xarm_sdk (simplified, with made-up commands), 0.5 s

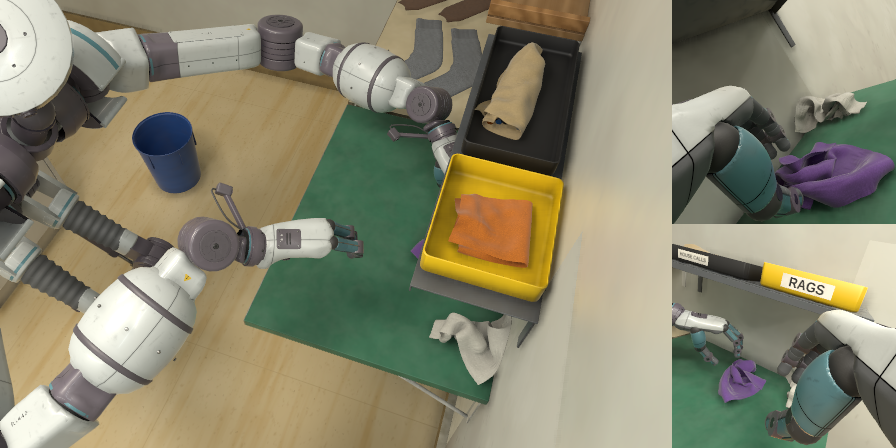R 768 -19 1035, 27 44 -86, 91 19 38, 49, tips 21 23 153, 30 93 155, 6 93 154. L 978 242 886, 32 -34 -88, -61 64 -47, 50, tips 21 -23 153, 30 -93 154, 6 -93 154. Base. Camera 962 -535 1918, -19 53 -83, 95 32 -1
right.set_servo_cartesian([767.7, -19.1, 1034.9, 156.1, -20.3, 110.4])
right.set_gripper_position(351)
right.move_thumb(21.2, 23.3, 153.2)
right.move_index(30.2, 92.5, 154.9)
right.move_middle(5.5, 93.2, 154.3)
left.set_servo_cartesian([977.5, 242.1, 886.5, -152.0, -0.1, -136.2])
left.set_gripper_position(359)
left.move_thumb(21.2, -22.7, 153.2)
left.move_index(30.2, -93.2, 154.4)
left.move_middle(6.2, -93.5, 154.5)
base.move(0.0, 0.0, 0.0)

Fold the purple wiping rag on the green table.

right.set_servo_cartesian([767.6, -19.3, 1035.0, 156.2, -20.4, 110.3])
right.set_gripper_position(352)
right.move_thumb(21.4, 23.8, 153.3)
right.move_index(30.2, 92.6, 154.9)
right.move_middle(5.5, 92.8, 154.1)
left.set_servo_cartesian([1005.2, 228.5, 882.4, -151.8, 0.2, -138.2])
left.set_gripper_position(346)
left.move_thumb(21.2, -23.7, 153.2)
left.move_index(30.2, -92.2, 154.4)
left.move_middle(6.2, -92.5, 154.5)
base.move(-0.2, 0.0, 0.0)
